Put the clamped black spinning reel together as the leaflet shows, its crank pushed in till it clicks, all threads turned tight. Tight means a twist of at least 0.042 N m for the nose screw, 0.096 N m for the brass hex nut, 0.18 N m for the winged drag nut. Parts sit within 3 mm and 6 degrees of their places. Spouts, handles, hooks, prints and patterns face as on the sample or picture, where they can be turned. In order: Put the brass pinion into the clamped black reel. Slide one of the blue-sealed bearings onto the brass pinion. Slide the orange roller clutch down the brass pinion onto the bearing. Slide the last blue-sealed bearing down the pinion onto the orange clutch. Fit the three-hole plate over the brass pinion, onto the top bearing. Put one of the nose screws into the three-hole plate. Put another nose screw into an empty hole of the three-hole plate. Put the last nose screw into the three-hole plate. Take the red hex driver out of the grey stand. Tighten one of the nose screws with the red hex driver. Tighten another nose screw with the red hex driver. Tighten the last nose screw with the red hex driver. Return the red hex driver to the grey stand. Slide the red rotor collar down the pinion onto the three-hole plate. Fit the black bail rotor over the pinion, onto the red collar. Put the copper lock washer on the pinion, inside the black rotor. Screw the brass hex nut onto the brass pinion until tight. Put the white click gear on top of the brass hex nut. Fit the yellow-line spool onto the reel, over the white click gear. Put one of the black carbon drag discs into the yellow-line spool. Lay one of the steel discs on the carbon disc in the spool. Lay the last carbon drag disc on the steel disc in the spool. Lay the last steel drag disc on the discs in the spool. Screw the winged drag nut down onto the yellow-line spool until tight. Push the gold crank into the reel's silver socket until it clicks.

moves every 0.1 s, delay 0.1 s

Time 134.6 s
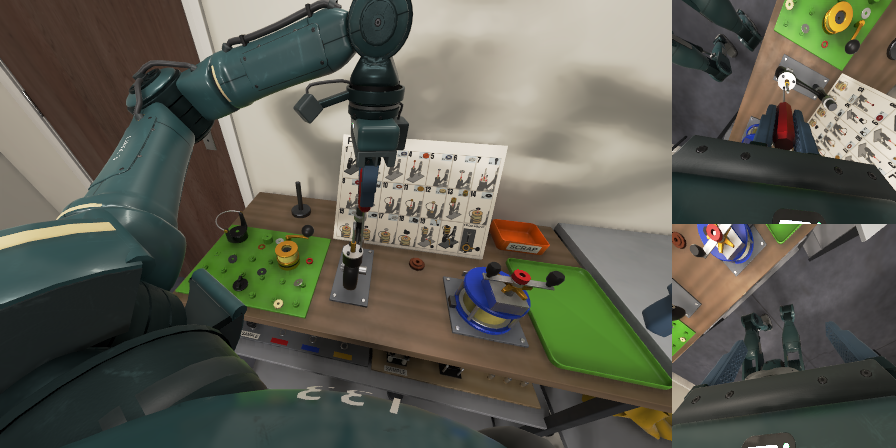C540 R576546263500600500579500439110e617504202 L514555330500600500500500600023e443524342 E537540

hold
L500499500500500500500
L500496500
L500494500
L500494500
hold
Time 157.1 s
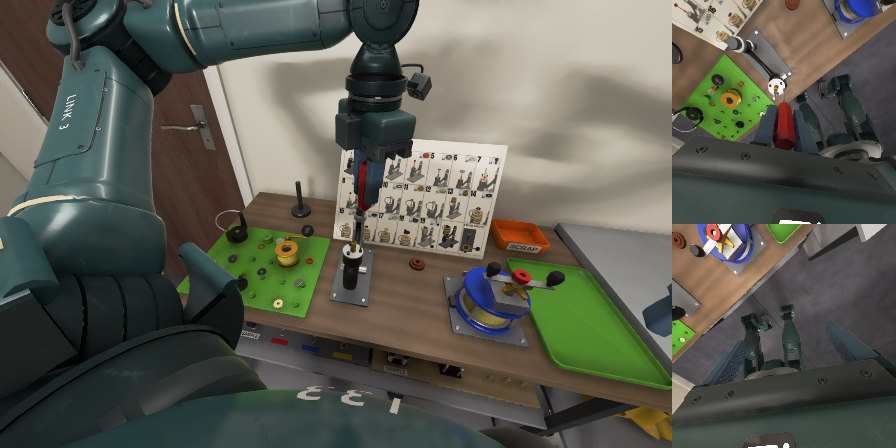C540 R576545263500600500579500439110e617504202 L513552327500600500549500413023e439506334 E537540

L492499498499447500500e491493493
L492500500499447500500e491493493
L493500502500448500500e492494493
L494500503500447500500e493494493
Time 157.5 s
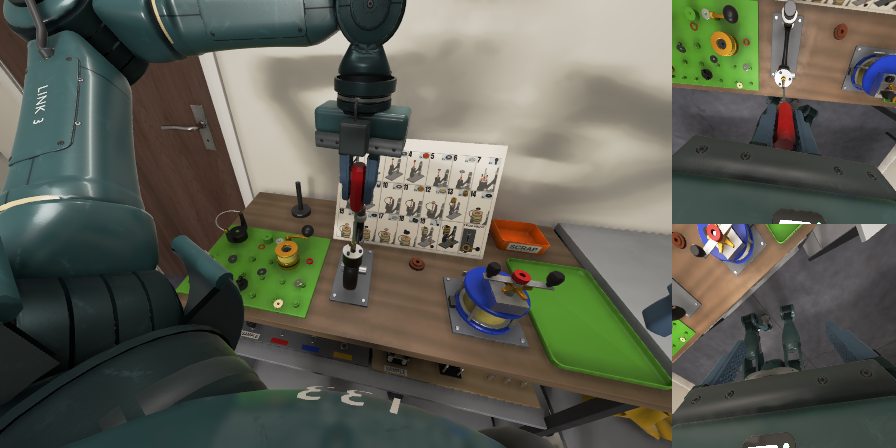C540 R576546263500600500579500439110e617504202 L509553326500600500597500475023e435502331 E537540

L496500504500447500500e495492493
L497500504500448500500e497492493
L499499503500448500500e499498498
L500499502500447500500
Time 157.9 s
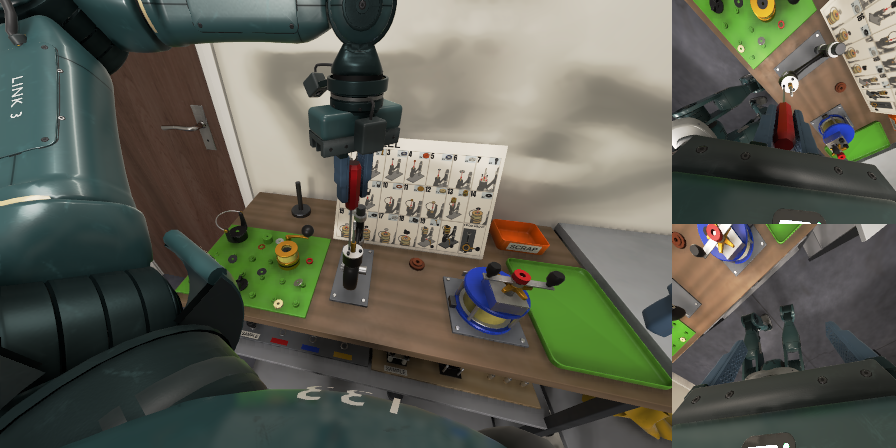C540 R576545263500600500579500439110e617504202 L508552328500600500585500552023e433499328 E537540

L500501501500447500500
L500502500500451500500
L500502500500470500500
L500501500500490500500
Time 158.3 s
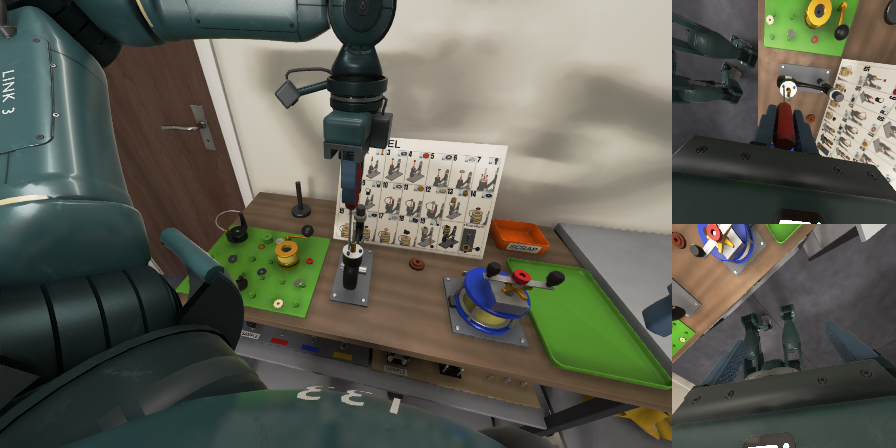C540 R576546263500600500579500439110e617504202 L508553328500600500528500596023e433498327 E537540

hold
L500499500500500500500
hold
L499500500
L499501500
L499503500
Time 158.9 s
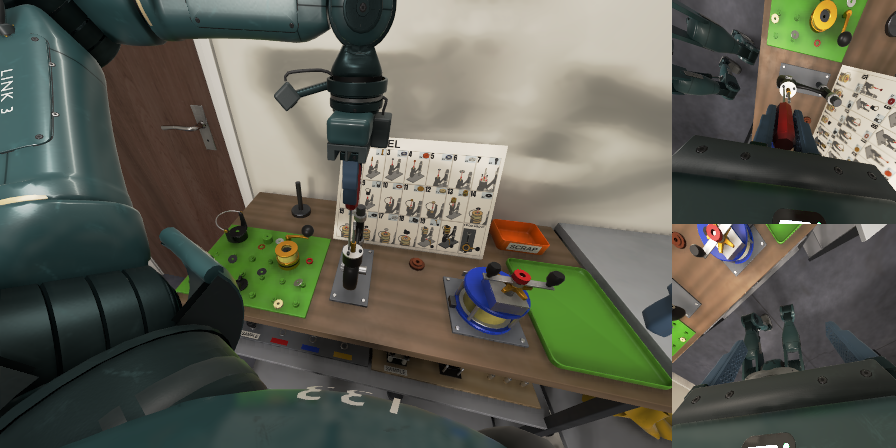C540 R576546263500600500579500439110e617504202 L508553328500600500524500597023e432497327 E537540

L500504500500503500500
L500503500500522500500
L500501499500542500500e500507505
L500501500500550500500
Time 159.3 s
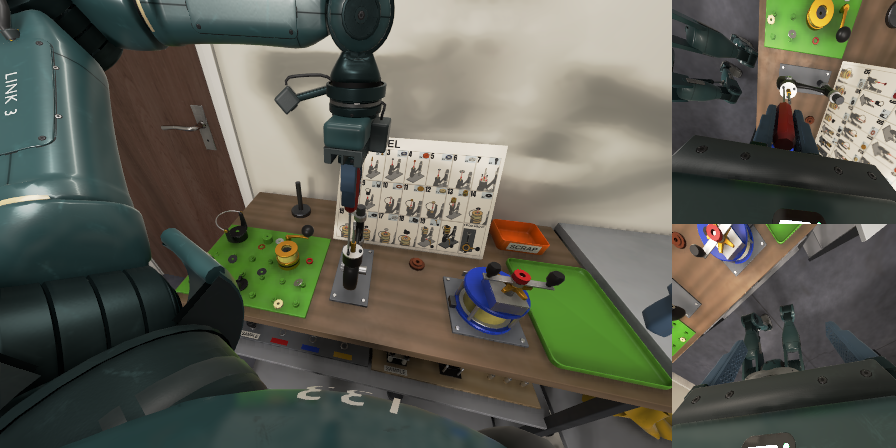C540 R576546263500600500579500439110e617504202 L507554328500600500538500592023e432499328 E537540

L500501500500552500500
L500501500500553500500e500510506
L500501500500552500500
L500501500501553500500
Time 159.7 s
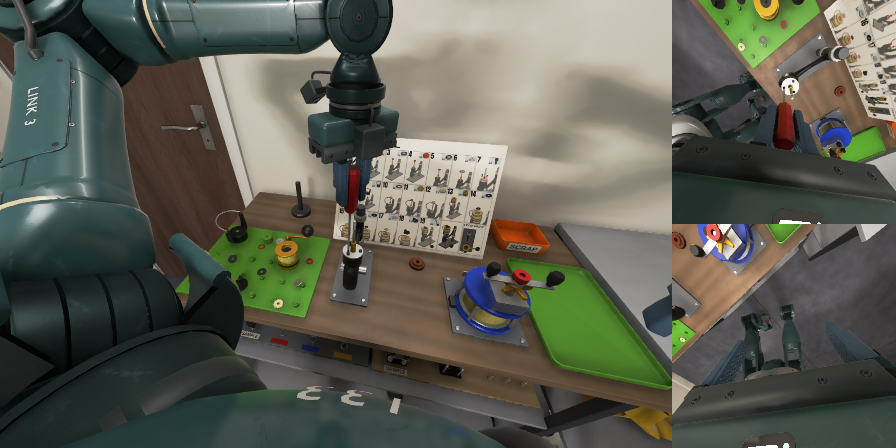C540 R576545263500600500579500439110e617504202 L507554328500600500592500539023e432503330 E537540

L500501501500553500500e500508505
L499501501500552500500
L499500500501552500500
L500501500501553500500e501507504
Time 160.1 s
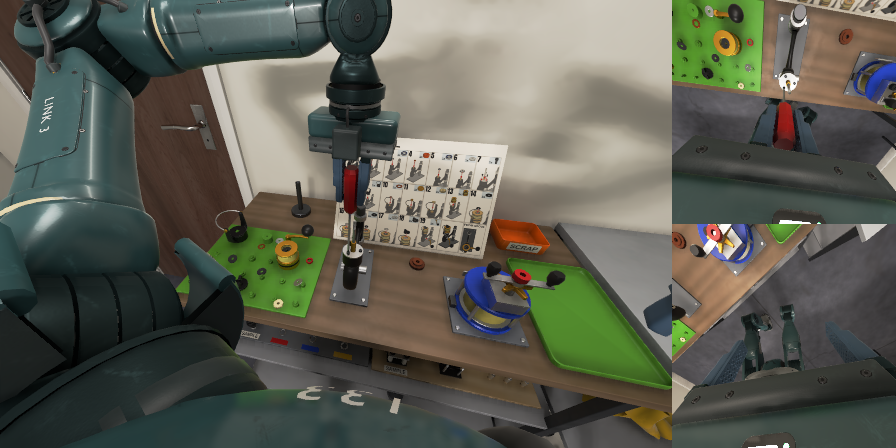C540 R576545263500600500579500439110e617504202 L507555328500600499592500460023e432507333 E537540

L500501501501553500500
L500501501500553500500
L500501501500553500500e502506504
L500501501501553500500
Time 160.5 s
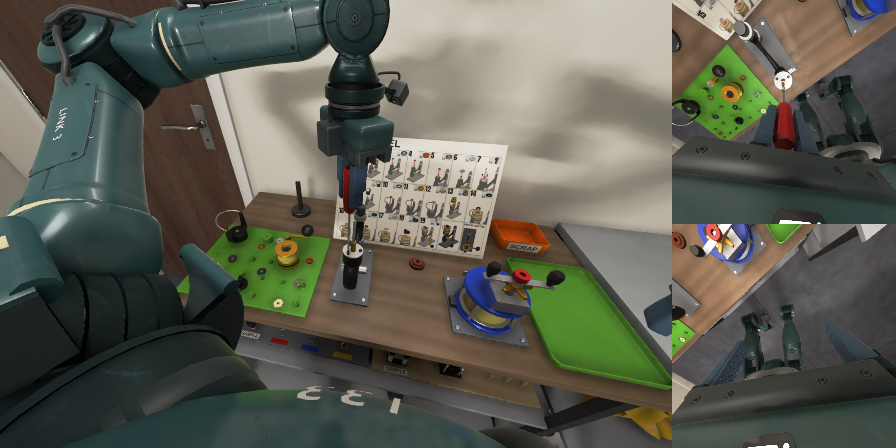C540 R576545263500600500579500439110e617504202 L507555328500600499535499406023e433511335 E537540

L500501500501552500500
L500501501501552500500e502506503
L500501501500553500500
L500501500500553500500
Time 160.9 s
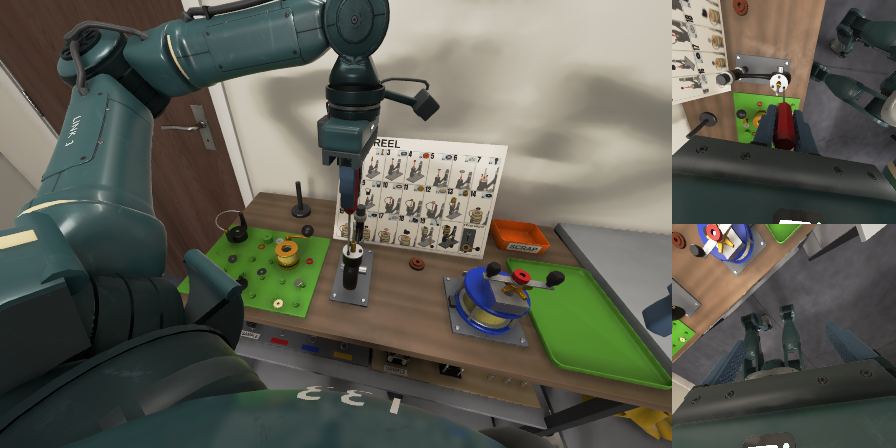C540 R576546263500600500579500439110e617504202 L507555328500600499457499410023e434514337 E537540

L500501500501553500500e502506503
L500501500501553500500
L501501500500553500500e502504502
L501501500500553500500
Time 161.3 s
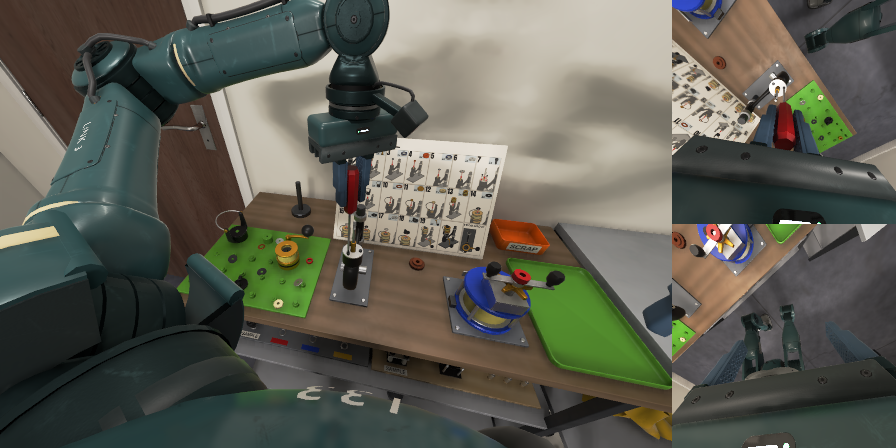C540 R576545263500600500579500439110e617504202 L507555328500600500405500468023e435517338 E537540

L500501500500552500500
L500500500500553500500e502506503
L500500500500553500500
L500500500500553500500
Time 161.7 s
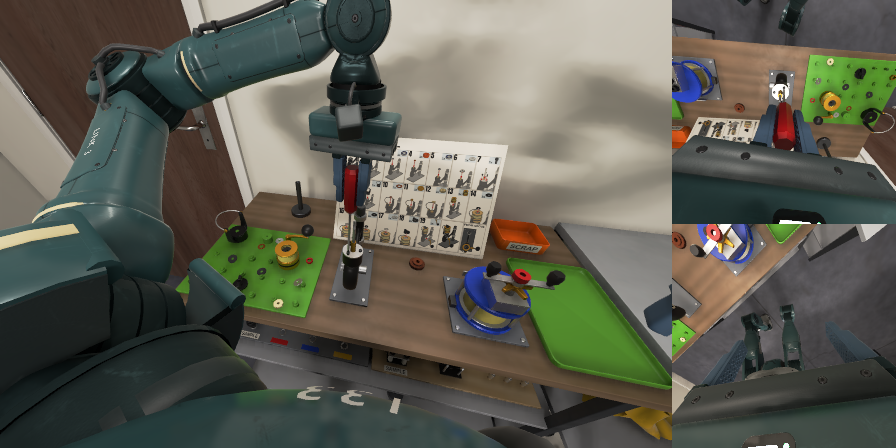C540 R576545263500600500579500439110e617504202 L508555328499600499411500546023e436519339 E537540

L500500500501552500500e501504502
L500500500501553500500
L500500500500549500500
L500500500500530500500
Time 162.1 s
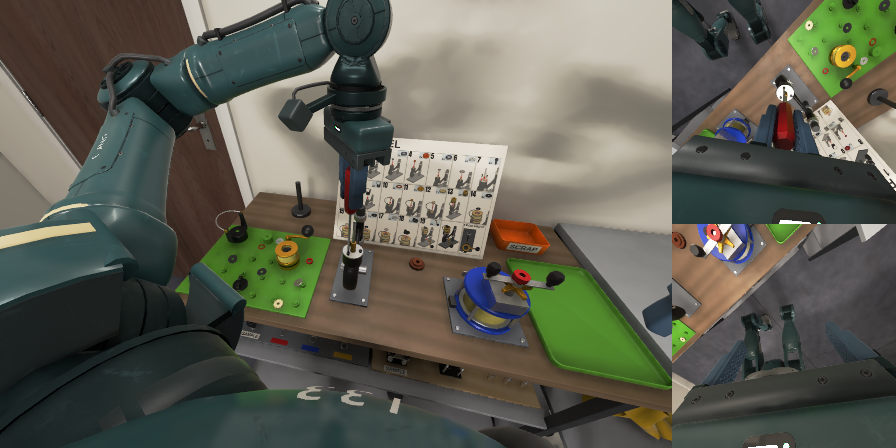C540 R576546263500600500579500439110e617504202 L508555328500600500472500596023e437522340 E537540

L500500500500511500500
hold
hold
L500498500
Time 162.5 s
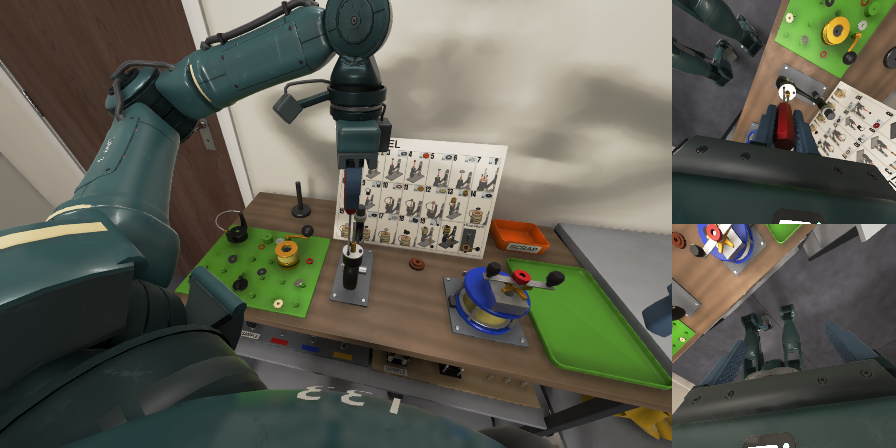C540 R576546263500600500579500439110e617504202 L508555328500600500499500600023e437523341 E537540

L500496500
L500494500
L500496500
L500498500
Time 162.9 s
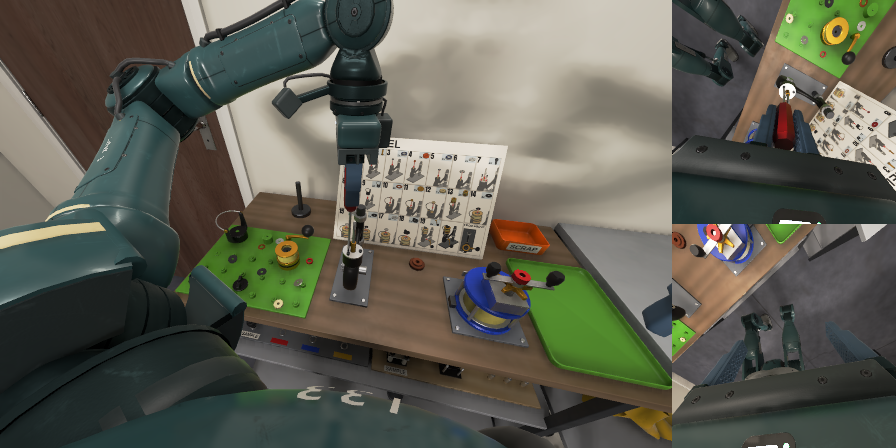C540 R576546263500600500579500439110e617504202 L508553328500600500499500600023e438523341 E537540

L500499500500497500500e498495498
L500500500500478500500
L500500500500457500500
L500500500500448500500
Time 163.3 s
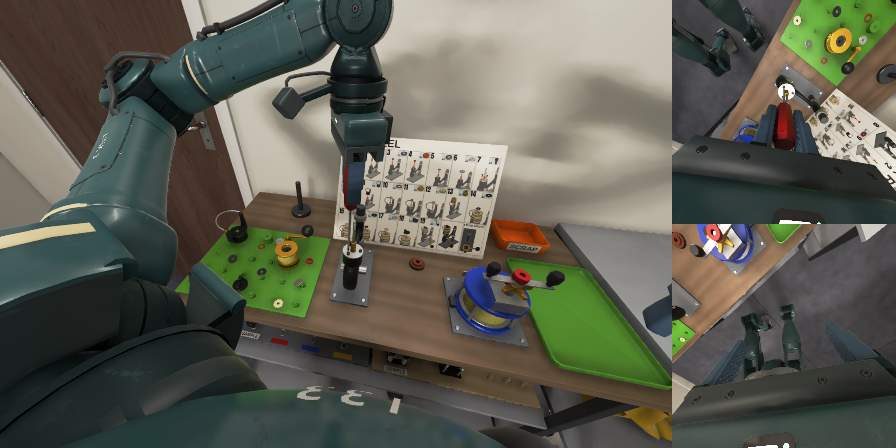C540 R576545263500600500579500439110e617504202 L508553328499600500475500597023e437521340 E537540

L500500500500447500500e497493497
L500500500500446500500
L499499500500446500500
L500500501500447500500e497492496
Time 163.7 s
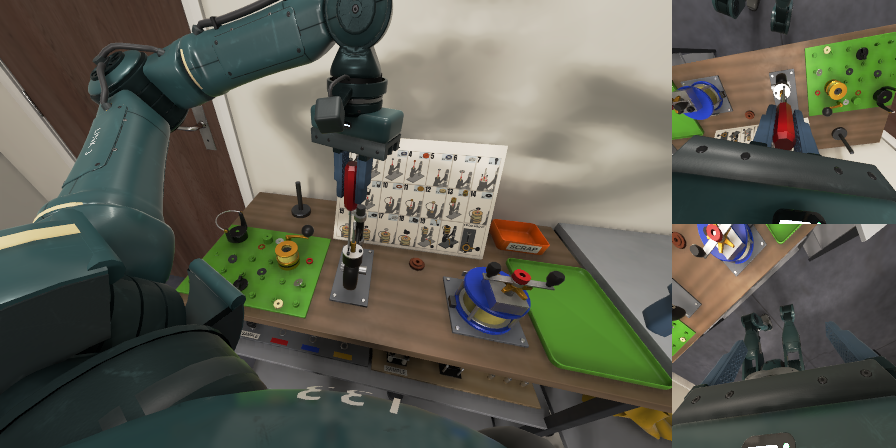C540 R576545263500600500579500439110e617504202 L508553328500600500413500548023e436519339 E537540

L500500501500447500500
L500500500500446500500
L500500500500446500500e497493497
L499500500500447500500
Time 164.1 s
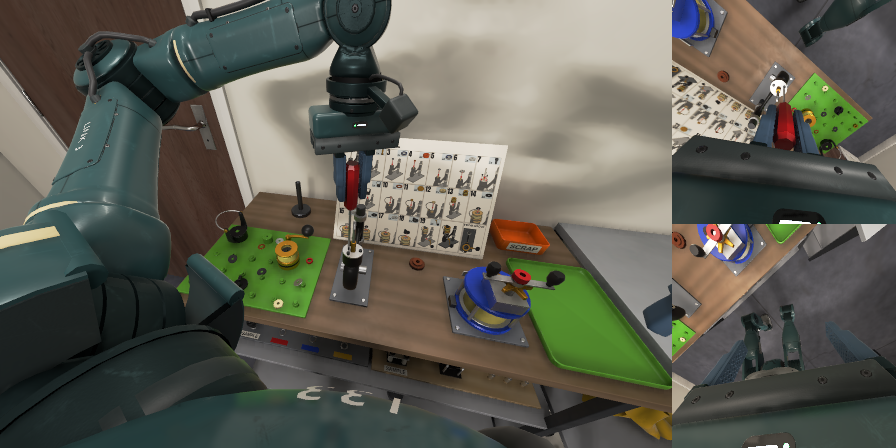C540 R576545263500600500579500439110e617504202 L508553328500600500405500470023e435516338 E537540

L499499499500446500500
L500500500499446500500e499493496
L500500500499446500500
L500499500500447500500e498491495
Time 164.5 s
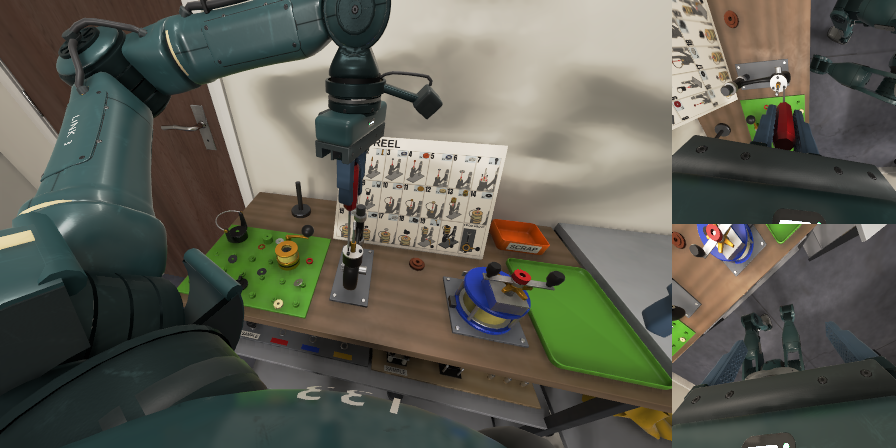C540 R576546263500600500579500439110e617504202 L507553328500600499457499410023e434513336 E537540

L500500500500446500500
L500500500500446500500
L500500500500447500500e498492495
L500500499500447500500
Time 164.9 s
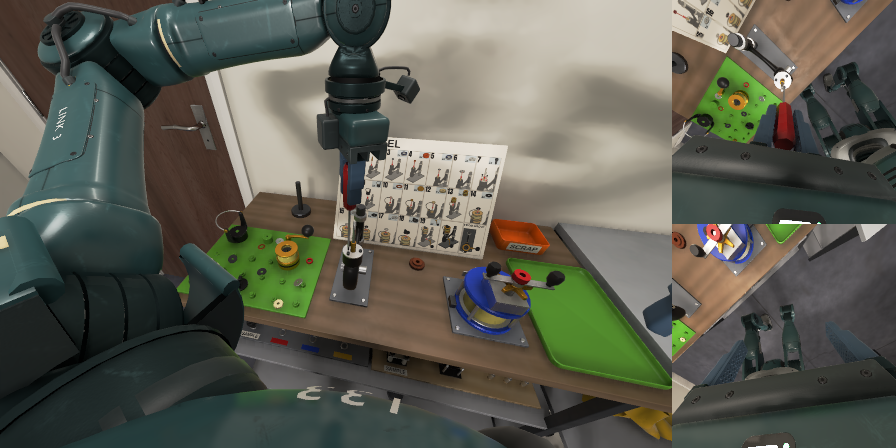C540 R576545263500600500579500439110e617504202 L507553328500600500537500407023e433510335 E537540

L500499499500446500500
L500500500499447500500e499491495
L500500500499447500500
L500499500500446500500
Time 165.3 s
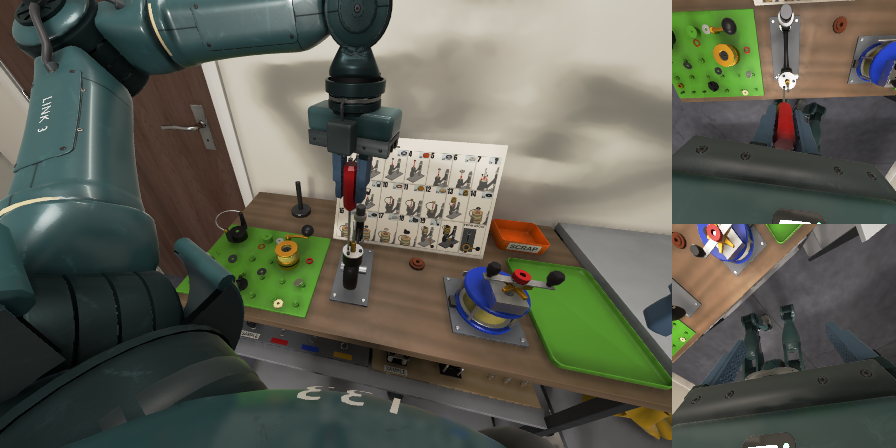C540 R576545263500600500579500439110e617504202 L507553328500600500593500463023e433506332 E537540

L500500500500446500500e499490493
L500500500500446500500
L501499500500451500500
L500500500500470500500
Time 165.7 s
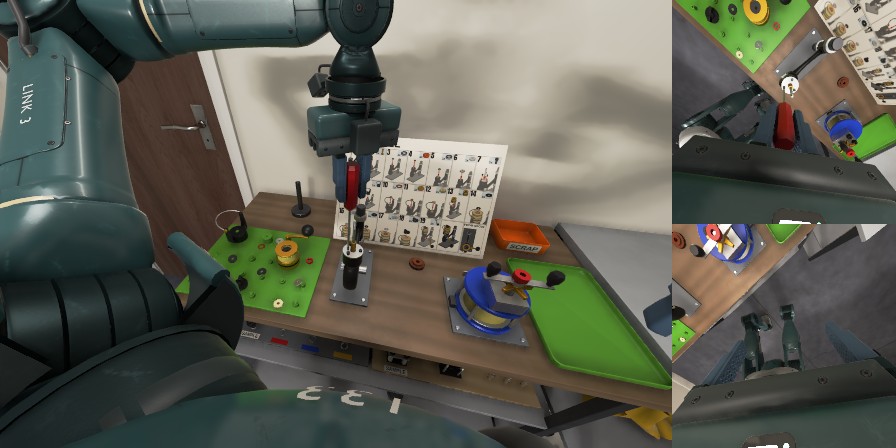C540 R576545263500600500579500439110e617504202 L507553328500600500591500542023e432502330 E537540

L500500500500489500500
hold
hold
hold
L500502500
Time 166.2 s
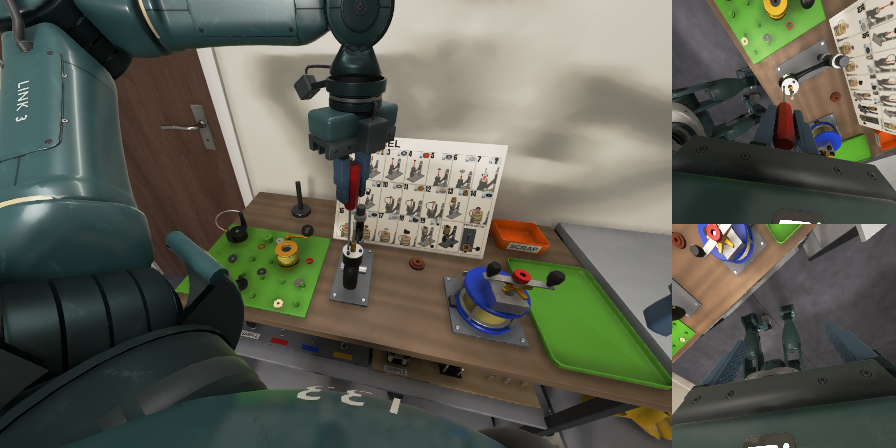C540 R576545263500600500579500439110e617504202 L507553328500600500581500558023e432501329 E537540

L500505500
L500507500500504500500
L500505500500522500500e500503502
L500502500501543500500e500505504
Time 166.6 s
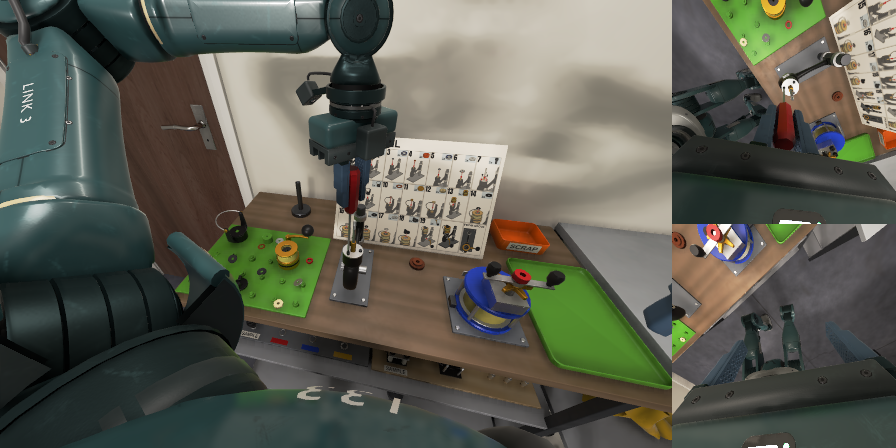C540 R576545263500600500579500439110e617504202 L507555328500600500585500552023e432502330 E537540

L500502500501552500500
L500502501500554500500
L500502501500554500500e500509505
L500502501500554500500
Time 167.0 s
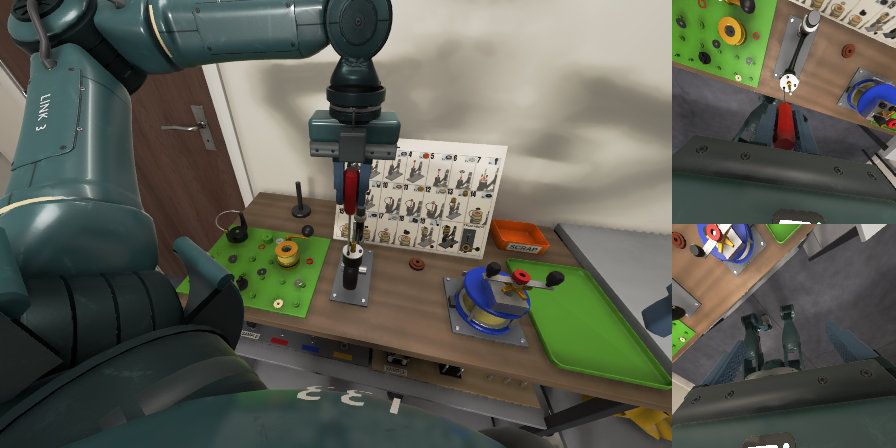C540 R576546263500600500579500439110e617504202 L507555328500600500597500478023e433505332 E537540

L500502501500554500500
L500502501500554500500e500508504
L500502501500554499500
L500502500501554499500
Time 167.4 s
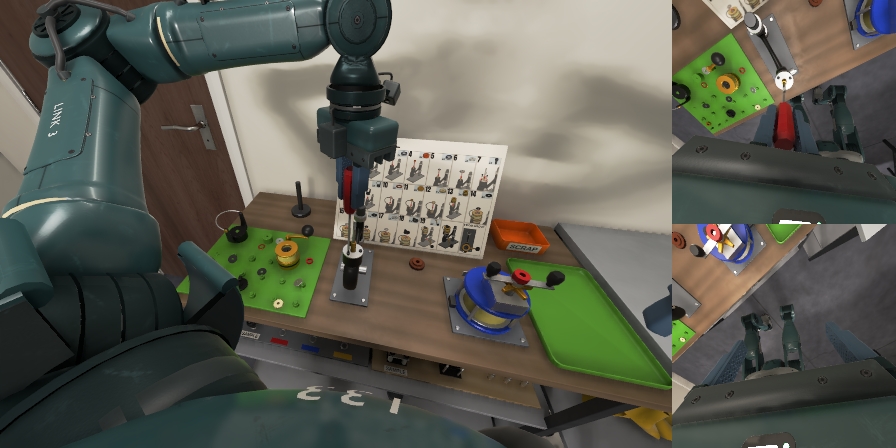C540 R576545263500600500579500439110e617504202 L507555328500600499551500414023e433508334 E537540

L500502500501555500500e501507504
L500502501500554500500
L500502501500554500500
L500502501500554500500e501506503
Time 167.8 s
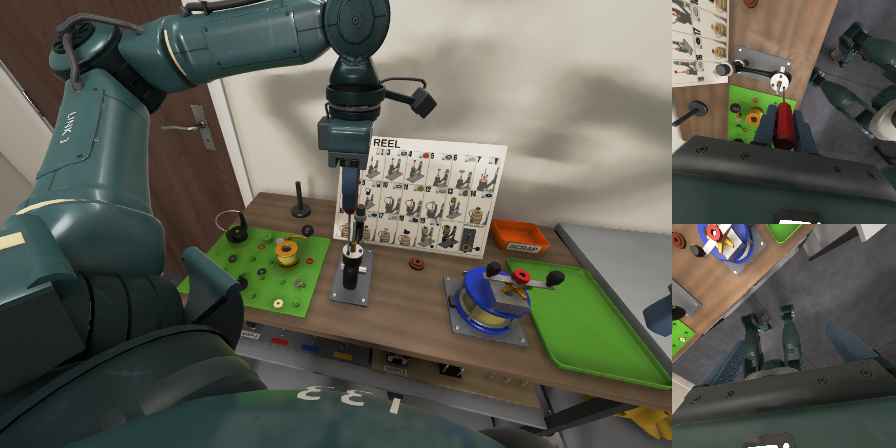C540 R576545263500600500579500439110e617504202 L507555328500600499471499404023e433512336 E537540

L500502501500555500500
L500502500500555500500
L500502500500554500500e502506503
L500502500500554500500
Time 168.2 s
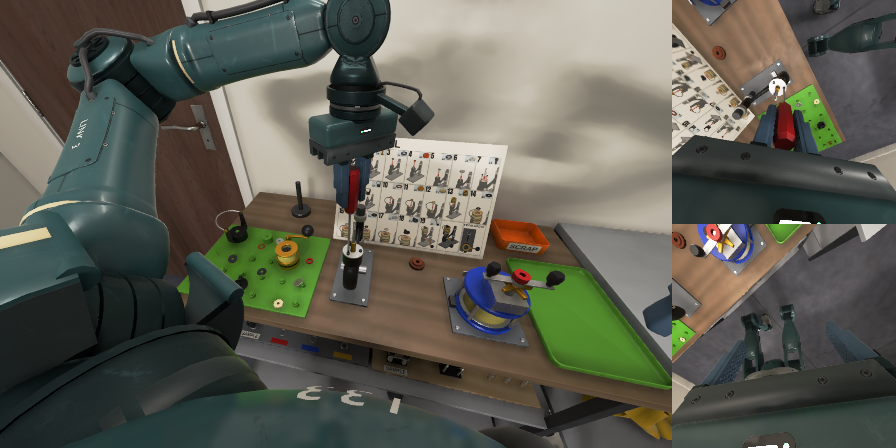C540 R576545263500600500579500439110e617504202 L508555328500600499410499456023e435515337 E537540

L500501500500554500500
L500501500500554500500e502506503
L500501500500554500500
L500501500500554500500
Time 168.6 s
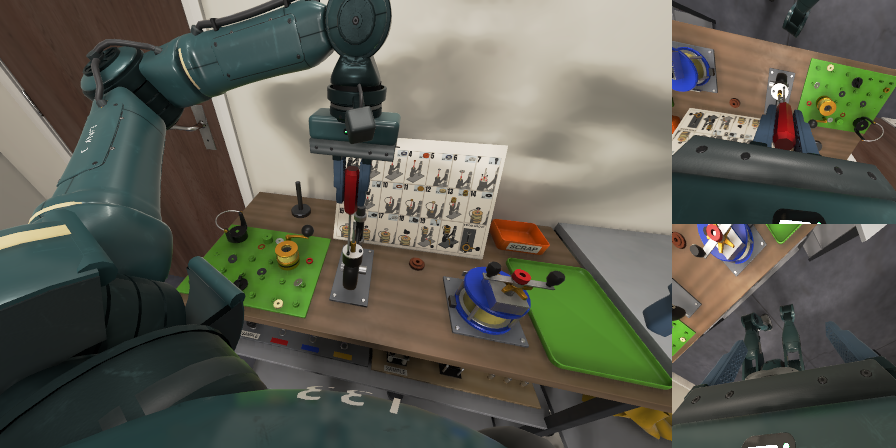C540 R576545263500600500579500439110e617504202 L508555328499600500407500536023e435518339 E537540

L500501500500553500500e501505502
L500501500500553500500
L500501500500554500500
L500501500500550500500e501505502
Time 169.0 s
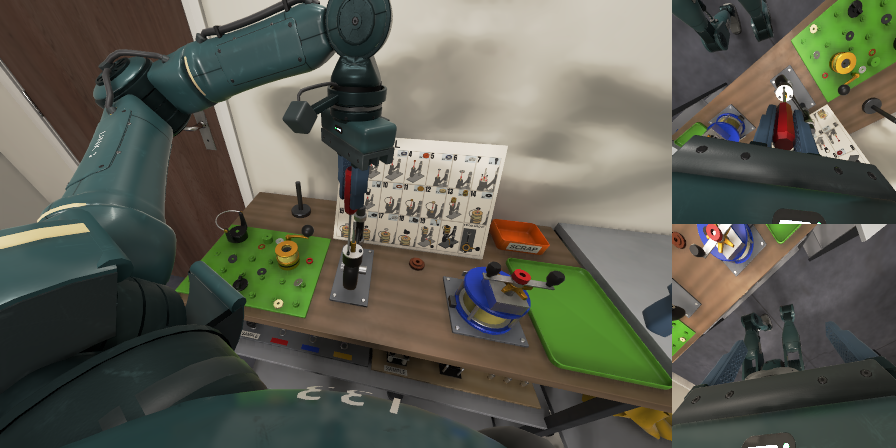C540 R576545263500600500579500439110e617504202 L508555328499600500462500593023e436520340 E537540

L500501500500531500500
L500501500500511500500
hold
hold
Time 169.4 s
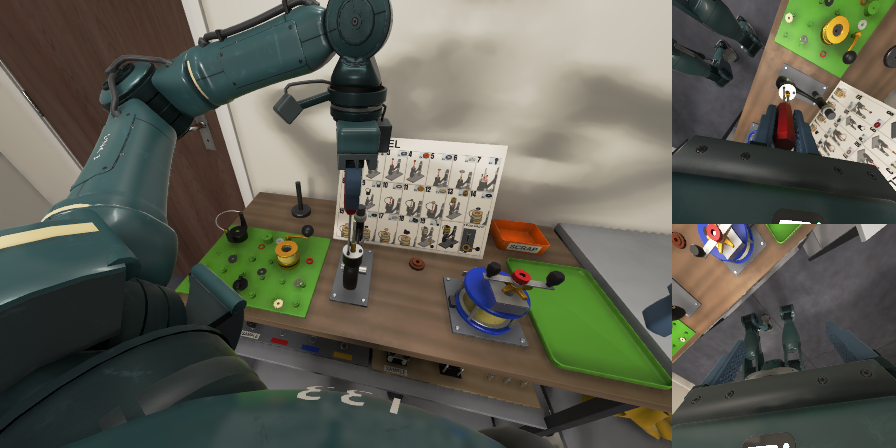C540 R576545263500600500579500439110e617504202 L508555328499600500500500600023e437522340 E537540

L500499500
L500496500
L500494500
L500495500
hold
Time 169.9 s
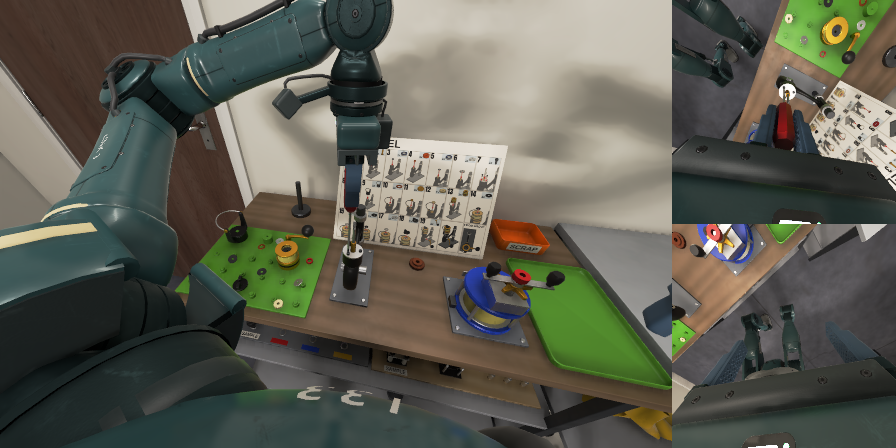C540 R576545263500600500579500439110e617504202 L508554328499600500500500600023e437521340 E537540

L500499500500496500500
L500499500500477500500
L500500500500457500500
L500500500500449500500e497493497
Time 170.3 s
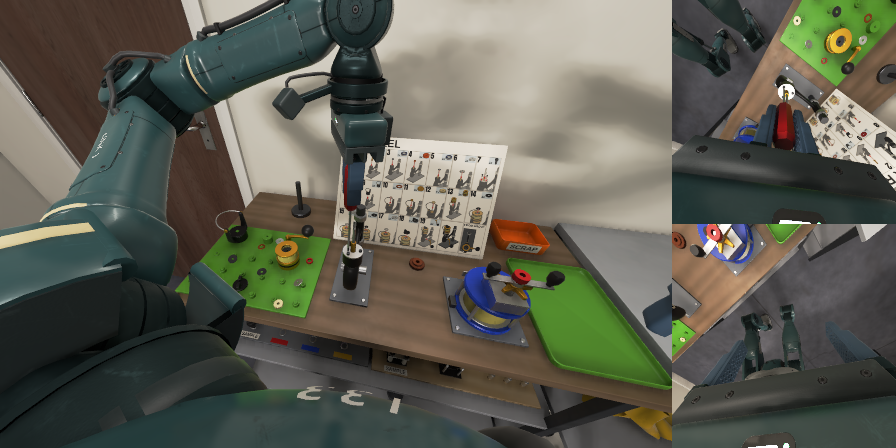C540 R576545263500600500579500439110e617504202 L508553328499600500476500597023e437521340 E537540

L500500500500447500500
L500500500500446500500
L500500500500446500500e497492496
L500500500500446500500
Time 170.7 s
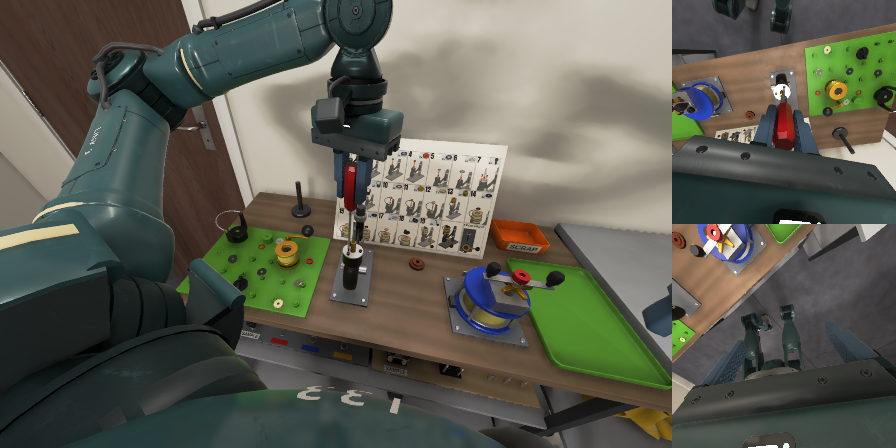C540 R576546263500600500579500439110e617504202 L508553328499600499413500549023e436519339 E537540

L500499500500447500500
L500500500500447500500e497493497
L500500500500446500500
L499500500500447500500
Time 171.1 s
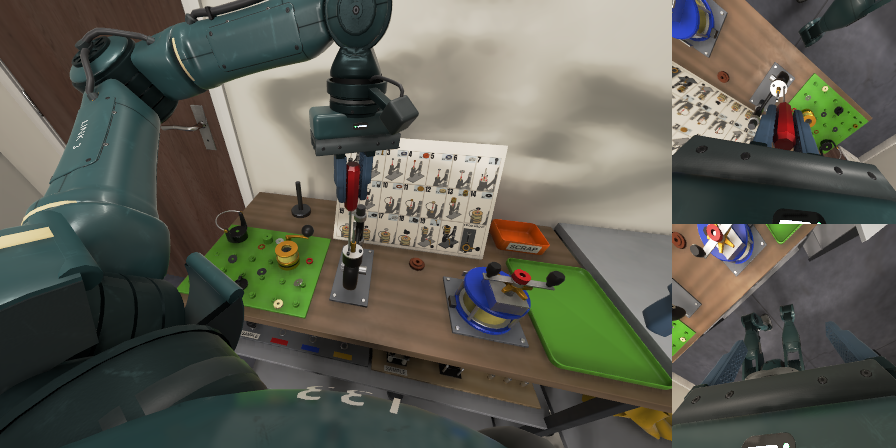C540 R576546263500600500579500439110e617504202 L508553328500600500405500469023e435515337 E537540

L500500500500447500500e497493496
L500500500499446500500
L500499500499446500500e498492495
L500499500500447500500
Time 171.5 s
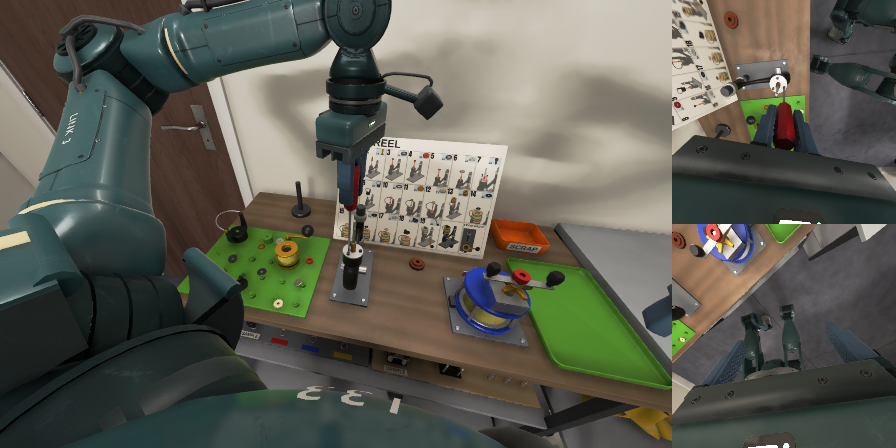C540 R576545263500600500579500439110e617504202 L508553328500600499457499410023e434512336 E537540

L500500500500447500500
L500500500500447500500e498491495
L500500500500446500500
L500499500500447500500
